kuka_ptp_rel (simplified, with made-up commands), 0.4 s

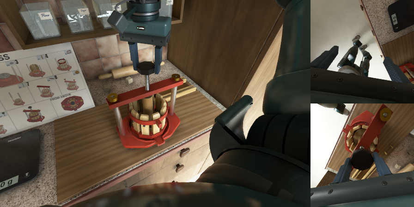R joints 137 55 -117 113 -62 92 107, 387 -248 1203, 1 -1 -100, 82 58 1, 51. L joints 134 71 -94 127 -55 111 -78, 283 281 1244, 0 0 -100, 65 -76 0, 110. Torso joints 479. Base. Head -38 45. Camera 95 -50 1410, 56 -44 -70, -61 -79 0

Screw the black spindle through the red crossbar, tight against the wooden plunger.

R: PTP_REL {A1 4.74, A2 -2.01, A3 -6.49, A4 0.02, A5 2.10, A6 -3.29, A7 42.97}
R: GRIP(48.3)
L: PTP_REL {A1 -0.19, A2 0.13, A3 -0.13, A4 0.06, A5 -0.25, A6 -0.13, A7 -0.16}
SET_torso({t1 1.2})
